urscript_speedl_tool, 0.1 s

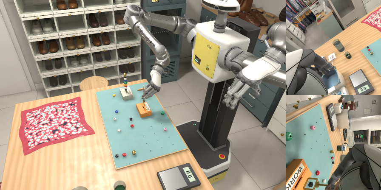R 5 764 949, -68 71 -19, 23 -4 -97, 0, tips 17 42 134, 18 57 135, 7 49 68, -11 47 60. L 330 473 583, 0 100 0, 92 0 40, 104, tips 9 10 133, 25 -112 135, 6 -113 135, -11 -113 131. Base. Camera 888, 0 62 78, 100 1 0

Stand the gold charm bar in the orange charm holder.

speedl(in_tool([0.031, 0.000, 0.030, 0.03, -0.02, 0.08]), a=5) # right
rq_move(255) # right
set_thumb([0.000, 0.000, 0.000]) # right
set_index([0.000, 0.000, 0.000]) # right
set_middle([0.000, 0.000, 0.000]) # right
set_ring([0.000, 0.000, 0.000]) # right
speedl(in_tool([0.002, -0.003, 0.000, 0.00, 0.00, 0.00]), a=5) # left
rq_move(0) # left
set_thumb([0.000, 0.000, 0.000]) # left
set_index([0.000, 0.000, 0.000]) # left
set_middle([0.000, 0.000, 0.000]) # left
set_ring([0.000, 0.000, 0.000]) # left
set_base([0.000, 0.000, 0.00])
